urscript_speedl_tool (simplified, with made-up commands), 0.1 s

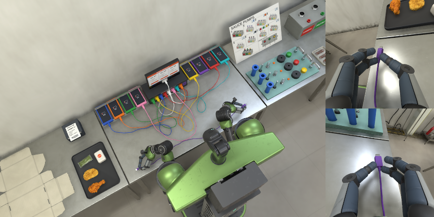R 369 1789 849, 81 52 27, 46 -28 -85, 12, tips 0 -15 147, 12 18 146, -12 9 144. L -319 1790 451, -61 51 -60, -50 33 80, 5, tips 0 8 145, 12 -18 146, -12 -10 144. Base. Camera 2608, -9 90 43, 100 10 0

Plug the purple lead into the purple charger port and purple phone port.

right: speedl(in_tool([0.081, -0.180, -0.095, 0.37, 0.13, -0.25]), a=5)
right: rq_move(255)
right: set_thumb([0.000, 0.000, 0.000])
right: set_index([0.000, 0.000, 0.000])
right: set_middle([0.000, 0.000, 0.000])
left: speedl(in_tool([0.033, -0.015, -0.208, -0.34, 0.18, 0.34]), a=5)
left: rq_move(255)
left: set_thumb([0.000, 0.000, 0.000])
left: set_index([0.000, 0.000, 0.000])
left: set_middle([0.000, 0.000, 0.000])
set_base([0.000, 0.000, 0.00])
